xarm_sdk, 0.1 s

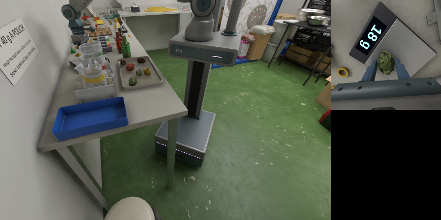R 282 -632 877, -1 0 -100, 92 40 -1, 43. Base. Camera 938 191 1236, -69 -30 -66, -40 92 0
arm.set_servo_cartesian([282.4, -632.3, 876.8, -179.7, -0.2, 113.6])
arm.set_gripper_position(335)
base.move(0.0, 0.0, 0.0)

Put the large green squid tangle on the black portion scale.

arm.set_servo_cartesian([280.4, -615.4, 914.6, -179.7, -0.2, 116.6])
